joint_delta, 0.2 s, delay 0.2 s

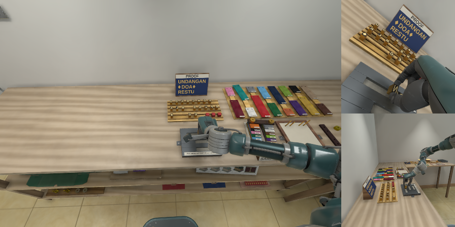R joints 49 59 -85 121 5 -63 86, 493 -166 50, 21 0 -98, 98 -2 21, 6, tips 15 32 124, 16 60 125, 7 45 63, -10 43 56, -22 42 51. Torso joints 736. Base. Camera 128 -8 651, 62 -3 -78, -5 -100 0

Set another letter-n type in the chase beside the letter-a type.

R489498498490484509505494t501512497i502489496m500499500r500500500l501499501 B500500500
